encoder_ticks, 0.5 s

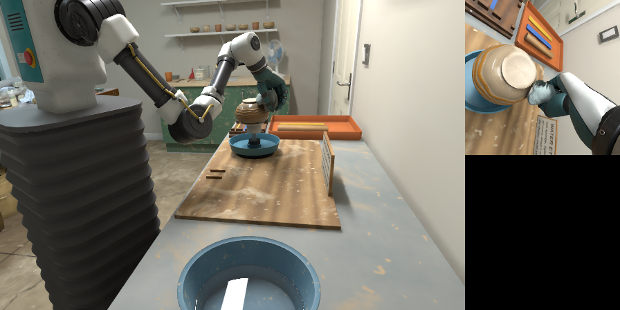R joints 19 24 113 10 -101 -5, 463 -389 194, -12 -31 -94, 99 2 -13, 0, tips 17 46 121, 22 59 125, 4 55 125, -13 51 122, -28 54 109. Torso joints 449. Base. Camera -406 -890 412, 73 58 -36, 60 -80 -5
2270,2326,3330,2166,898,1992,0,17,46,121,22,59,125,4,55,125,-13,51,122,-28,54,109,449,0,0,2048

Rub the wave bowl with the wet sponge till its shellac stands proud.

2298,2365,3267,2278,949,1937,0,18,67,111,20,41,118,4,48,121,-13,51,122,-28,54,109,449,0,0,2048
